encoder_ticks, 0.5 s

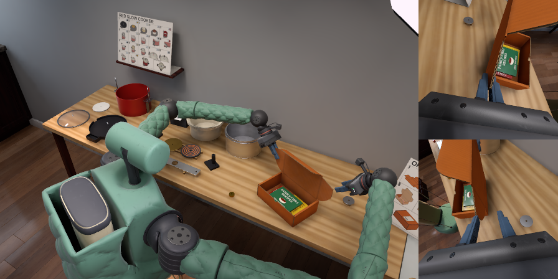R joints 83 59 -73 89 126 -81 -64, 827 -338 209, -6 69 -72, 100 7 -1, 40. L joints 84 41 -81 101 108 -57 -31, 801 8 155, 4 -69 -72, -100 -7 2, 5. Torso joints 604. Base. Camera -215 -872 1289, 45 65 -62, 81 -58 -2
2996,2717,1212,3059,3478,1124,1315,40,3000,2511,1132,3202,3276,1400,1693,5,604,0,0,2048

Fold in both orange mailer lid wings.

2982,2753,1217,3119,3462,1178,1356,40,2994,2501,1140,3188,3290,1380,1644,7,604,0,0,2047
